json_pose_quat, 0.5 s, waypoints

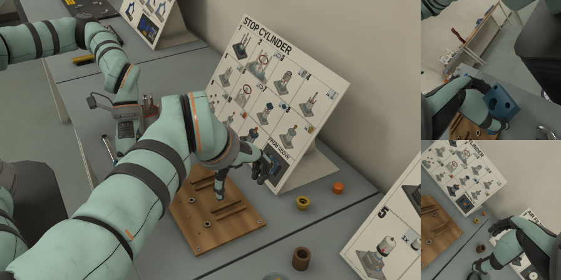R 474 -332 215, 0 0 -100, 100 7 0, 63, tips 13 2 104, 20 77 106, 5 77 106. L 357 -51 70, 0 0 -100, 31 95 0, 60, tips 13 -4 105, 20 -76 105, 6 -76 105. Camera 221 -711 687, 36 68 -64, 88 -47 0
{"right": {"position": [0.474, -0.332, 0.215], "rotation": [0.001, 0.680, 0.733, 0.002], "gripper": 0.063, "thumb": [0.013, 0.002, 0.104], "index": [0.020, 0.077, 0.106], "middle": [0.005, 0.077, 0.106]}, "left": {"position": [0.357, -0.051, 0.070], "rotation": [0.000, -0.157, -0.988, 0.001], "gripper": 0.060, "thumb": [0.013, -0.004, 0.105], "index": [0.020, -0.076, 0.105], "middle": [0.006, -0.076, 0.105]}}

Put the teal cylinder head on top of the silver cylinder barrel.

{"right": {"rotation": [-0.006, 0.683, 0.731, 0.004], "thumb": [0.013, 0.001, 0.104], "middle": [0.005, 0.078, 0.106]}, "left": {"position": [0.393, 0.000, 0.161], "rotation": [-0.001, -0.087, -0.996, 0.001], "gripper": 0.045, "thumb": [0.014, -0.024, 0.103], "index": [0.019, -0.067, 0.106], "middle": [0.005, -0.065, 0.104]}}
